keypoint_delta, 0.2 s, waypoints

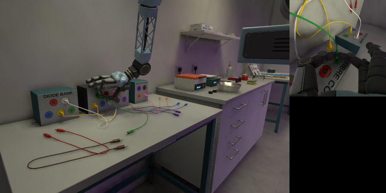R -235 222 920, -78 56 -27, -43 -80 -42, 4, tips 0 -17 159, 30 94 176, 0 11 161, -30 94 177. Camera 330, 0 24 97, 100 -2 0

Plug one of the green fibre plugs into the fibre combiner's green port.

R499499501499498497503505501t500512493i500499500m500483488r500499500
